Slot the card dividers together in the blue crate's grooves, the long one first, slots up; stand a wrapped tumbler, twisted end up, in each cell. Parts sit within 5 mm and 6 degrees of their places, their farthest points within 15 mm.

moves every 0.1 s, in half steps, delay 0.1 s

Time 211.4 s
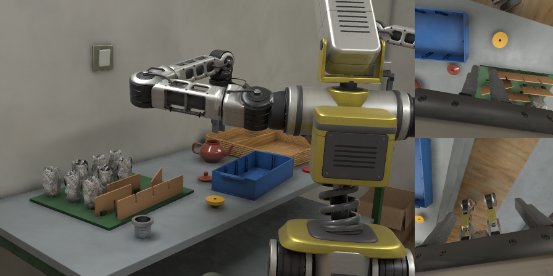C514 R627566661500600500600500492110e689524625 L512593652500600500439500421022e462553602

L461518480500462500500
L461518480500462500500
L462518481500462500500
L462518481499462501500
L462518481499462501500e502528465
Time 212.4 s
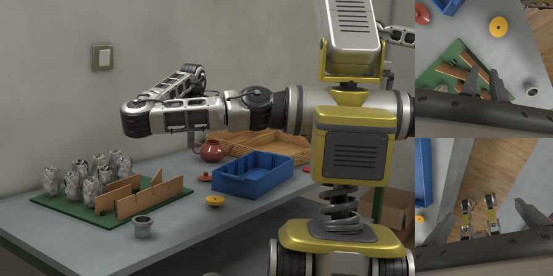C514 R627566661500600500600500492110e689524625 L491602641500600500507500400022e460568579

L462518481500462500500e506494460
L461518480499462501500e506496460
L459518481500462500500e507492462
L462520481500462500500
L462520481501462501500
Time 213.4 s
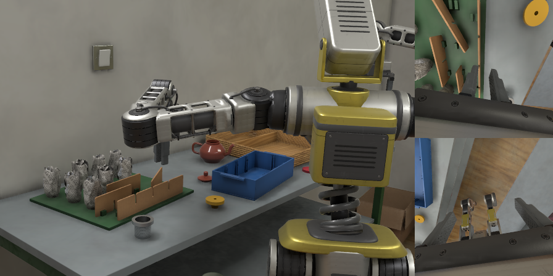C514 R627566661500600500600500492110e689524625 L470613631500600501572500430022e465569559

L477524489499478501500e506510489
L487516496500488500500
L496506499
hold
hold
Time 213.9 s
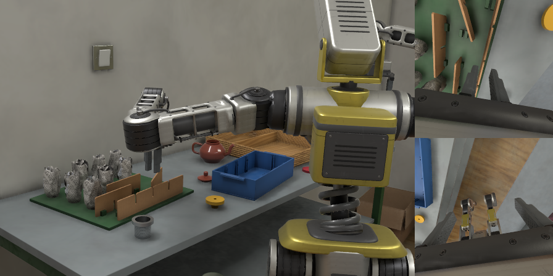C514 R627566661500600500600500492110e689524625 L465618629500600500583500444022e466570557

L500516500
L500536500
L501548499
L501552501
L501548501e500506503
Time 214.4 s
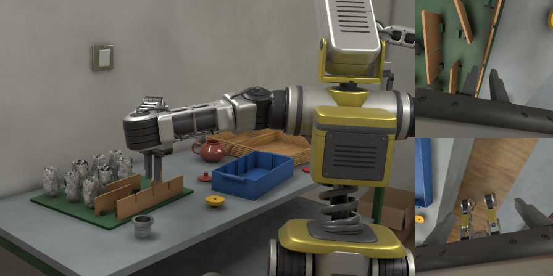C514 R627566661500600500600500492110e689524625 L465626628500600500583500444022e466570556

L500542500
L500538500
L500534500
L500520500
hold
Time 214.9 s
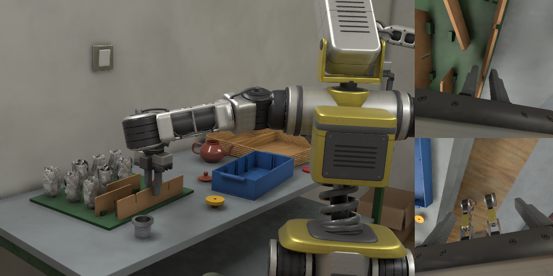C514 R627566661500600500600500492110e689524625 L465637629500600500583500444022e466570557

hold
L500498500500500500478
hold
L500500500
hold
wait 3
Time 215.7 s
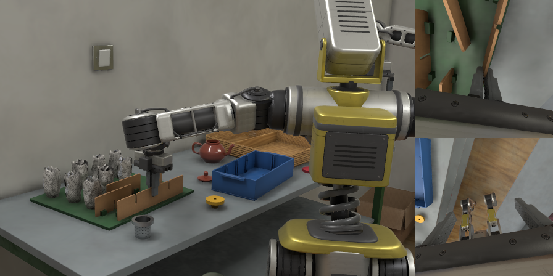C514 R627566661500600500600500492110e689524625 L465637629500600500583500444003e465570557

hold
L500478500
L501450501e503504494
L504424501e501502499
L510410507e497500508
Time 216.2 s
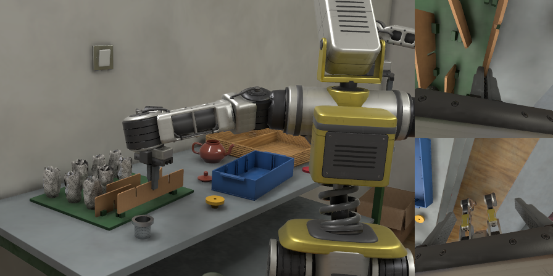C514 R627566661500600500600500492110e689524625 L465630629500600500583500444003e466570557

L532420527e487496532
L558440550
L574466561
L582486566500498500500
L583496567
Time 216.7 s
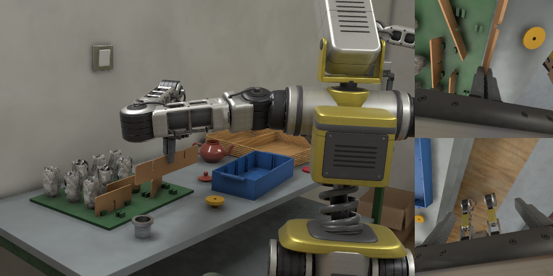C514 R627566661500600500600500492110e689524625 L478614640500600500583500444003e462567567

L583498567
L582498568
L582498568500498497500
L584496569
L583496567
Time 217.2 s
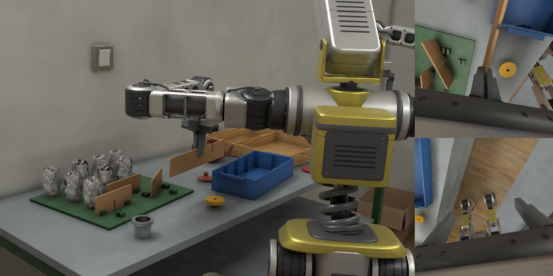C514 R627566661500600500600500492110e689524625 L501613658500600499584500445003e460559595

L582496568501498501500e535468603
L582496568e544470602
L582496568e550472594
L583498567
L583498570501498499500
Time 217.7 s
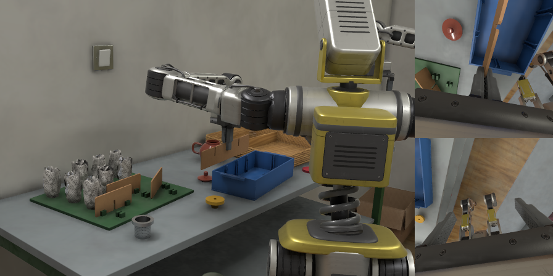C514 R627566661500600500600500492110e689524625 L523612676499600500584500446003e471551623

L583502567
L582510566
L576518563
L556528546
L534534529
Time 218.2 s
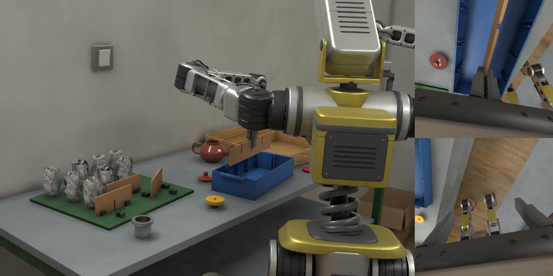C514 R627566661500600500600500492110e688524625 L545615693500600500585500447003e490550644

L514522514501498499500
L503508503
L500500500
hold
L500502500
L497512500
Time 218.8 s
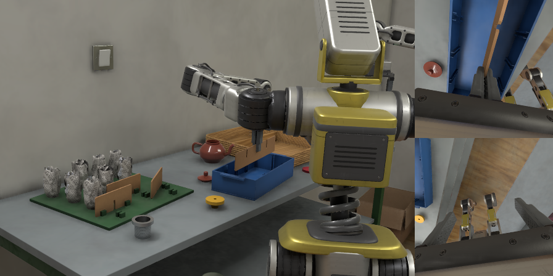C514 R627566661500600500600500492110e689524625 L547619696500600500585500448003e495552647

L497522500
L497530500
L499534499
L500542500
L499556499
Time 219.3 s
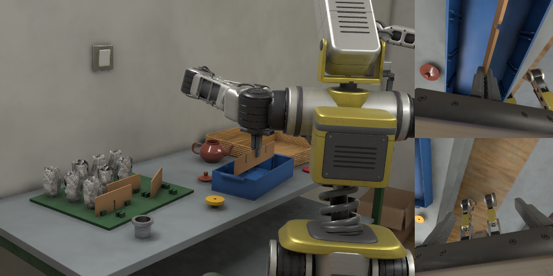C514 R627566661500600500600500492110e689524625 L547624696500600500585500448003e495555648

L499562499
L499558499
L499550499
L499538499
L499518499
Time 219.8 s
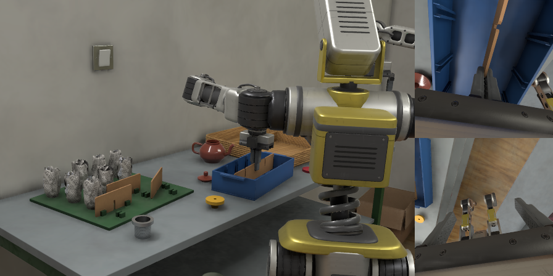C514 R627566660500600500600500492110e689524625 L547637696501600500585500448003e497561649

L499504499
L499502499
hold
hold
L499502499500500500519
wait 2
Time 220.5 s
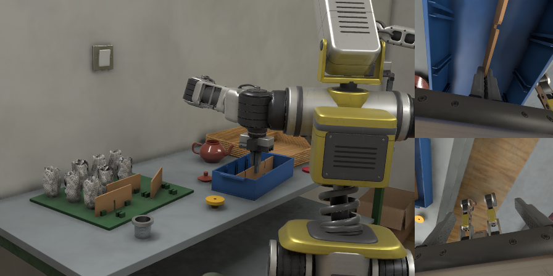C514 R627566661500600500600500492110e689524625 L547638696500600500585500448011e497561649

hold
hold
hold
L500476500e497482500
L500450500e493472496
L496422499e492460494
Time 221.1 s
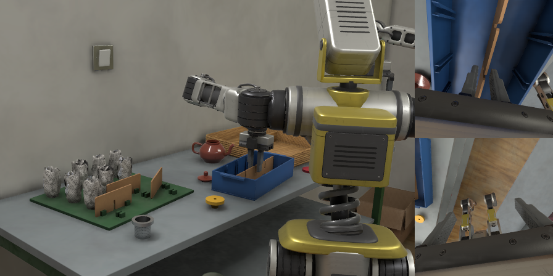C514 R627566661500600500600500492110e689524625 L547635696500600500585500448022e497560649

L486410494499498501500
L459418484497494500500
L428442473499490499500
L407470465500486500500
L400490464500484500500
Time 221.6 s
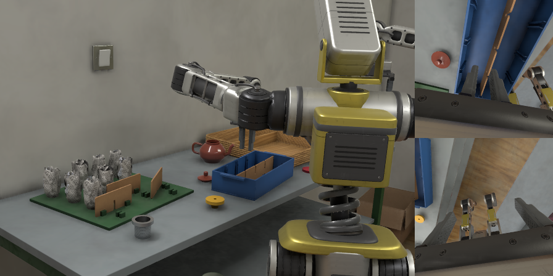C514 R627566661500600500600500492110e689524625 L536616692501600500588499452022e488551642

L398498462500484500500
L398498462499486501500
L398498462499486501500
L398500462500486500500
L398500462500484500500
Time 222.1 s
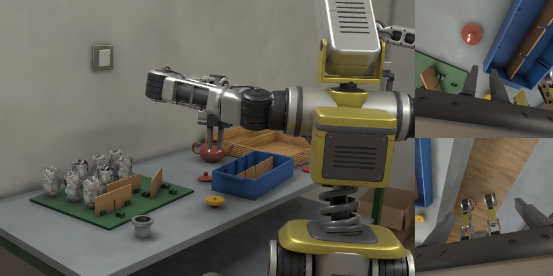C514 R627566661500600500600500492110e689524625 L508615682500600500594499465022e471553623

L398498462499484501500
L398498462499484501500
L398502462500486503500
L398504462501486501500
L403508464500486500500
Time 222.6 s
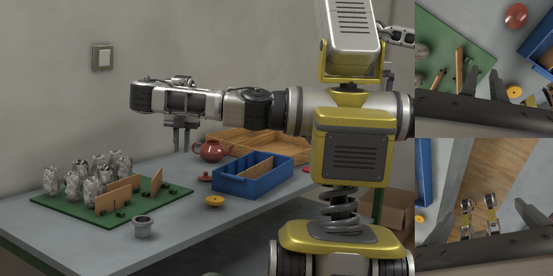C514 R627566661500600500600500492110e689524625 L481615671500600500598500479022e462558604

L424514471500488500500
L448518481499492501500
L473512490499496501500
hold
L500502500
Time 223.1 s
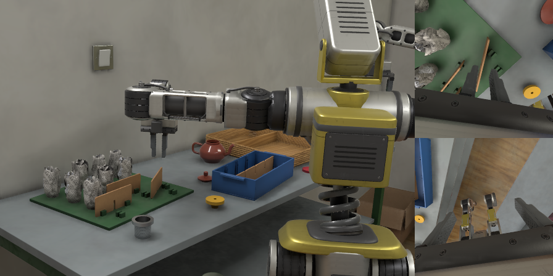C514 R627566661500600500600500492110e689524625 L466618666500600500599500487022e460560594

hold
L501504501
L500516500
L500534500
L500548500500498500500
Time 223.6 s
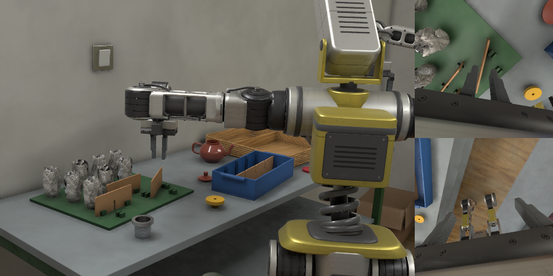C514 R627566661500600500600500492110e689524625 L466621666500600500599500487022e460560594

L501552501
L501550501
L500544500
L500538500
L500532500
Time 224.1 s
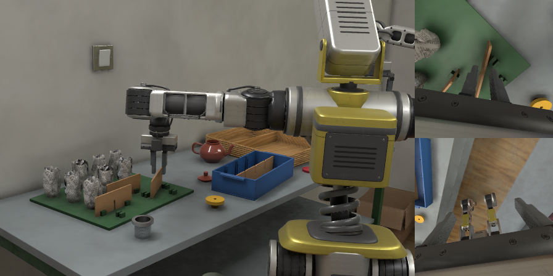C514 R627566661500600500600500492110e689524625 L466634666500600499599500488022e461561596

L500520500
hold
hold
L500500500501500499478
hold
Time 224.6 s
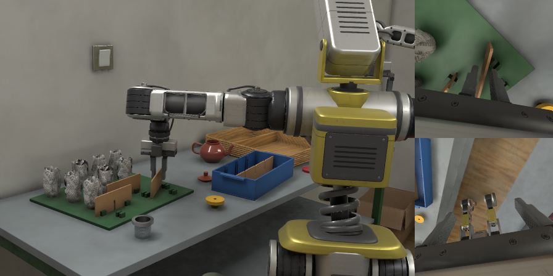C514 R627566661500600500600500492110e689524625 L466637666500600500599500488017e461561597

hold
L500500500
hold
hold
L500476500
L501448501
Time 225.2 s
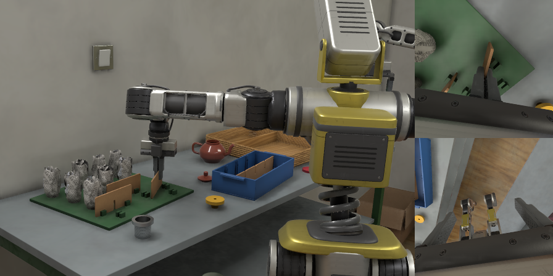C514 R627566661500600500600500492110e689524625 L466637666500600500599500488003e461561597

L506420503500498500500
L513406507499494501500
L541418524499484501500
L570444540500474500500
L587470552500468500500
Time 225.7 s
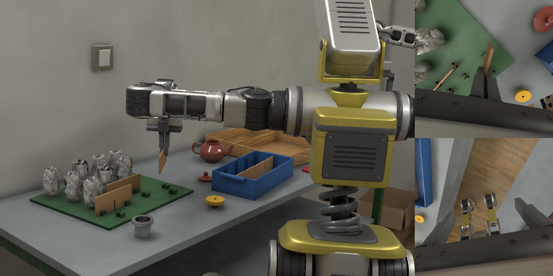C514 R627566660500600500600500492110e688524625 L472616670500600500600500496003e461560597

L594488556500464500500
L597496556500462500500
L596498554500462500500e532484575
L596498554501464499500e539484579
L596496557501464499500e545484577
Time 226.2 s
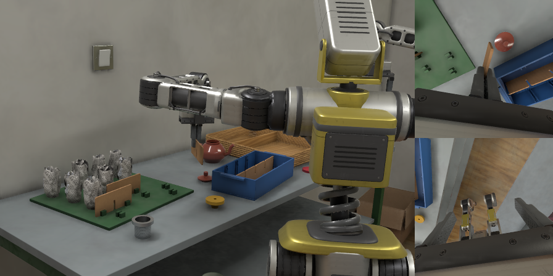C514 R627566661500600500600500492110e688524625 L497613684499600500596501529003e467556616

L594498556500462500500
L596496554500462500500
L596496554501464499500
L594498556501464499500
L594500556500462500500
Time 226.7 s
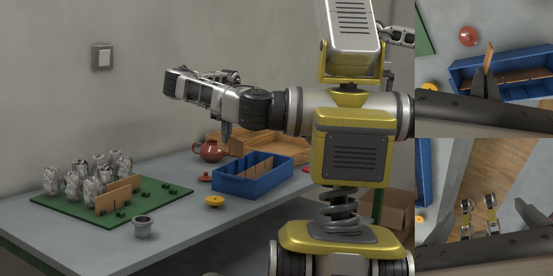C514 R627566661500600500600500492110e688524625 L523612699500600500580500560003e482553637

L596502554500462500500
L596510554500464500500
L590518552501466499500
L566528539503474500500
L541532524501484501500
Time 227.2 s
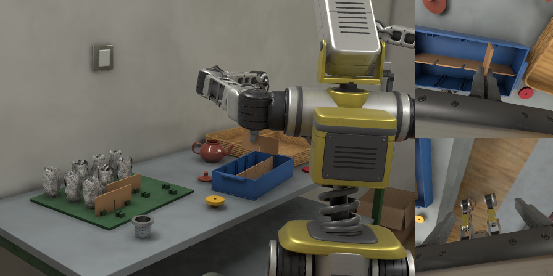C514 R627566661500600500600500492110e688524625 L548615713500600499556500583003e506555653

L517524511
hold
L499500501501500499500
hold
L500502500
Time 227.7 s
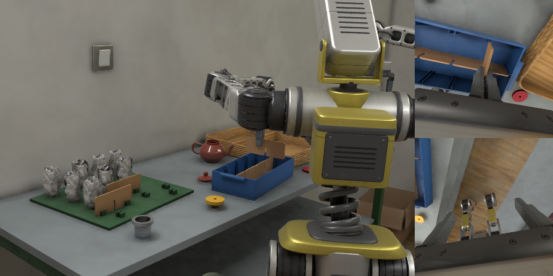C514 R627566661500600500600500492110e688525625 L552619715500600500552500585003e512557655

L497512500
L496522501
L499530501
L500534500
L500542500
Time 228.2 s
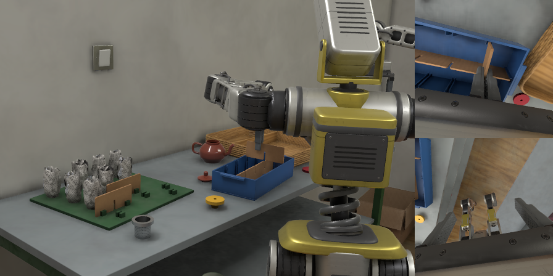C514 R627566661500600500600500492110e688525625 L552624716500600500552500585003e512559656

L499556501
L499562501
L497558500
L497550500
L497540500
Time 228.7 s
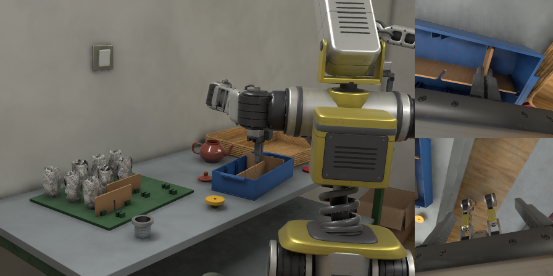C514 R627566660500600500600500492110e688525625 L552636716501600500552500585003e514565656

L499520501
L499504501
hold
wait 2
L499500501500500500519
hold
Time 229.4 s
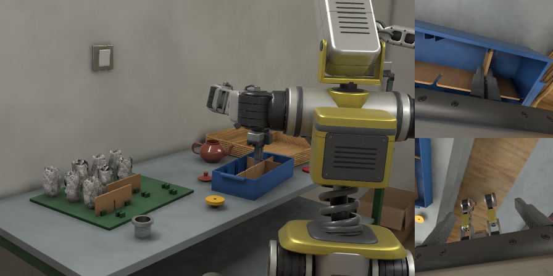C514 R627566660500600500600500492110e688525625 L552638716500600500552500585003e515567656

hold
L501500499
hold
hold
hold
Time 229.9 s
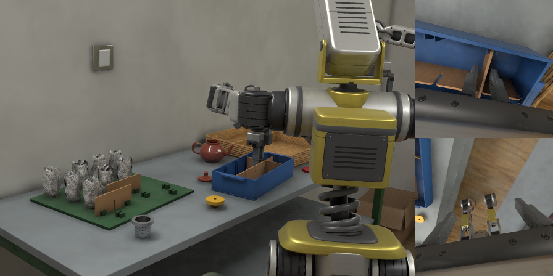C514 R627566661500600500600500492110e688525625 L552639716500600500552500585022e514567656

L500476500
L499448499
L494418497500498500500
L486406491500494500500
L461418474500484500500e444448477
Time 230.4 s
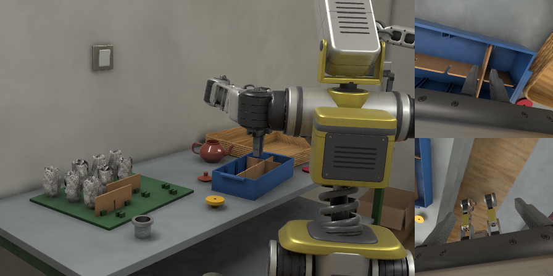C514 R627566661500600500600500492110e688525625 L551626715500600500551500586022e512562655

L432446454500474500500
L414474441500468500500
L409492439499466499500
L409498439499464499500
L409500439499464501500
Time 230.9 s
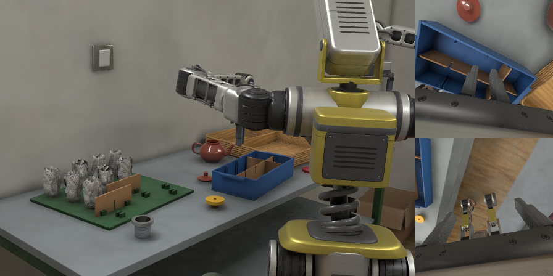C514 R627566661500600500600500492110e689524625 L531615702501600501527499596022e491554645

L407500437499464501500
L407500437499466499500
L407498437499466499500
L409498439499464501500
L409500439499464501500
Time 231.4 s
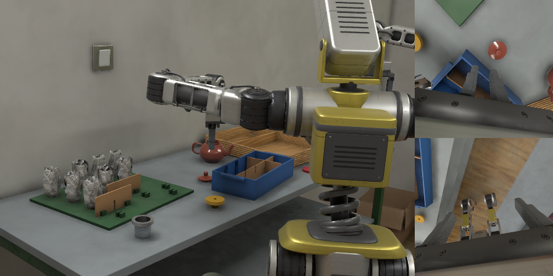C514 R627566661500600500600500492110e689524625 L506615685501600501494499600022e471555624

L409500439499466501500
L409500439500466500500
L409498439500466500500
L407498437499464501500
L409500439499464501500
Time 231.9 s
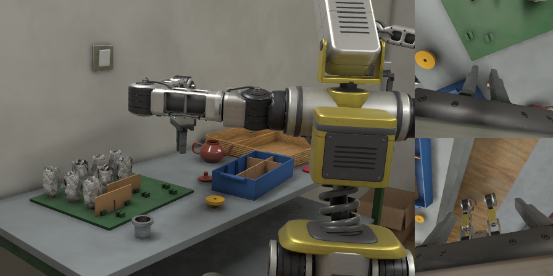C514 R627566661500600500600500492110e689524625 L481615668500600501462499593022e461559601

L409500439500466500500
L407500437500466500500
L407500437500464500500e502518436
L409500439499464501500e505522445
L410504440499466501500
